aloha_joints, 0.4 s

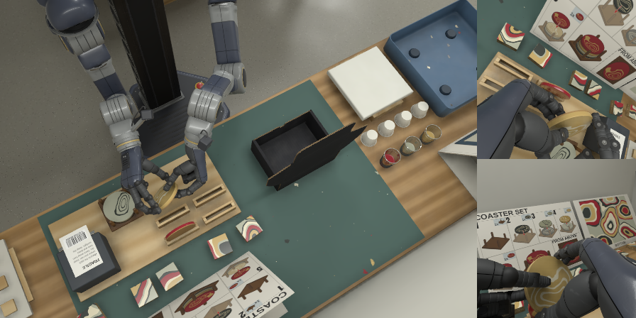R joints -2 22 7 124 -5 -72 47, 550 -225 180, 70 34 -63, 64 -68 35, 83, tips 15 -1 125, 24 98 127, 6 97 125, -10 40 60, -21 41 54. L joints -24 61 -16 74 23 -88 111, 556 -198 186, 4 -91 -41, -67 -33 67, 8, tips 15 -34 125, 24 -57 125, 6 -57 126, -10 -43 56, -22 -42 51. Torso joints 469. Base. Camera 888 -237 1211, -29 21 -93, 51 86 3
[-0.420, 1.059, -0.285, 1.284, 0.396, -1.544, 1.931, 0.09, 0.015, -0.034, 0.125, 0.024, -0.057, 0.125, 0.006, -0.057, 0.126, -0.010, -0.043, 0.056, -0.022, -0.042, 0.051, -0.043, 0.382, 0.123, 2.161, -0.089, -1.263, 0.815, 0.87, 0.015, -0.001, 0.125, 0.024, 0.098, 0.127, 0.006, 0.097, 0.125, -0.010, 0.040, 0.060, -0.021, 0.041, 0.054, 0.469, 0.000, 0.000, 0.000]

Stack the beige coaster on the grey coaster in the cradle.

[-0.402, 1.043, -0.283, 1.304, 0.403, -1.551, 1.907, 0.31, 0.015, -0.023, 0.125, 0.024, -0.069, 0.125, 0.006, -0.069, 0.125, -0.010, -0.042, 0.059, -0.021, -0.039, 0.054, 0.010, 0.344, 0.150, 2.152, 0.004, -1.229, 0.743, 0.71, 0.016, 0.033, 0.125, 0.023, 0.084, 0.129, 0.006, 0.079, 0.124, -0.010, 0.041, 0.057, -0.021, 0.041, 0.052, 0.469, 0.000, 0.000, 0.000]
